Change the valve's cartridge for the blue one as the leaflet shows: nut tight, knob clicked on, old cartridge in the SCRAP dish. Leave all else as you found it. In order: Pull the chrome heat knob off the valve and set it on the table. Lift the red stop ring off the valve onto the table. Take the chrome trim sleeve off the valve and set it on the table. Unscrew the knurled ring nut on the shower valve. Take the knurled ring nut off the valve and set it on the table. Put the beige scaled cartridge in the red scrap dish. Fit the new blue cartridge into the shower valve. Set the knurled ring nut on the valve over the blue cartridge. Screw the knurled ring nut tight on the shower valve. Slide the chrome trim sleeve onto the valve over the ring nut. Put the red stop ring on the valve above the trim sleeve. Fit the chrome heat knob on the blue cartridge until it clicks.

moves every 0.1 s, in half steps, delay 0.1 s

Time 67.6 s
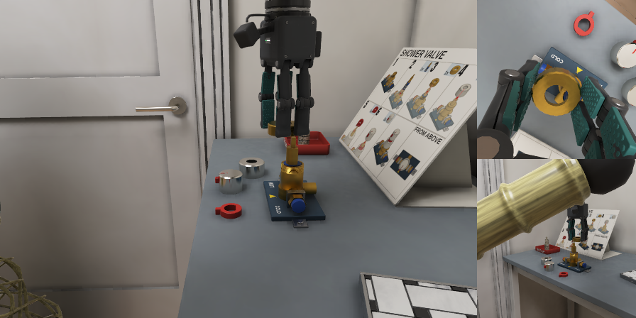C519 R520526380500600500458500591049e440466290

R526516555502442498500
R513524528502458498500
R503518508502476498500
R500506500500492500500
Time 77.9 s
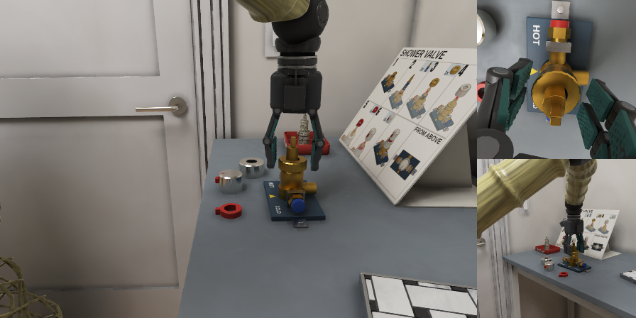C519 R524545388500600501600500500063e442453306

R500498502500390498500e511540471
R500498502500392498500
R498500502500394500500e510536479
R498500502500394500500
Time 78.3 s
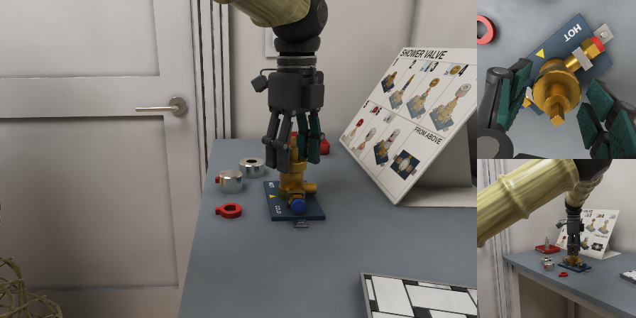C519 R524545388501600501568499573063e445462301

R500500500498396500500e510532483
R500498502500396500500
R500500502500396500500
R498500502500396500500e508528487
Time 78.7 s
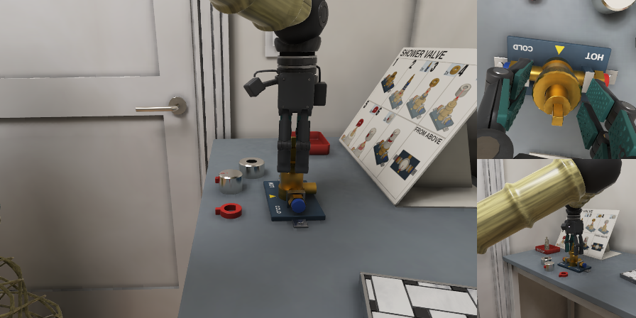C519 R524545388501600501496499600063e447468298

R498498500500396500500
R500498500500396500500
R500500502500422498500
R498500502500464500500
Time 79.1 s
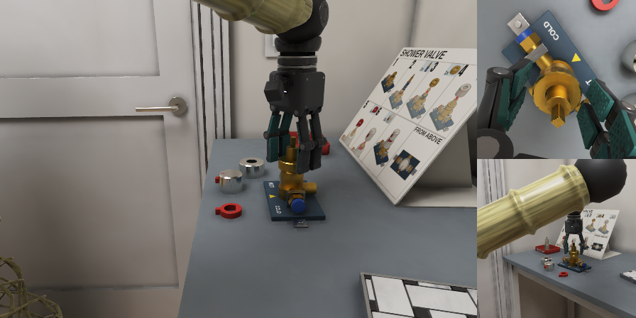C519 R524545388501600501432500573063e448472295

hold
R500498500500502500476
Re500506498
hold
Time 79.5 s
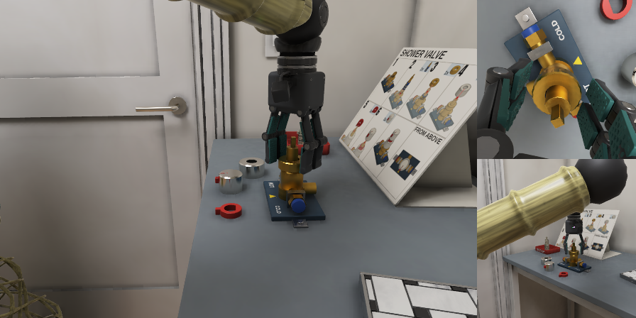C519 R524545388501600501430500571051e448473295

hold
hold
hold
R500500500500544500500
R500500500500588500500e495482507
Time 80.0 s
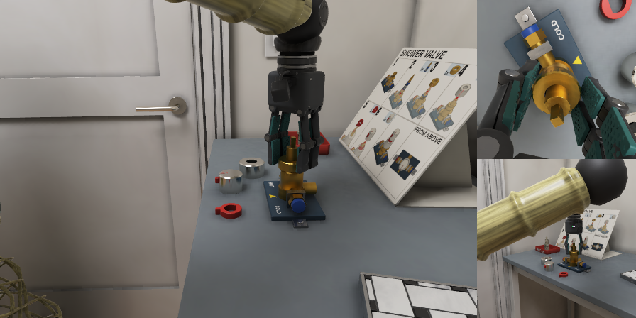C519 R524544388501600501439500579049e448472296

R500500500500604500500
R500500500500604500500
R500500500500604500500e495476511
R500500500500604500500
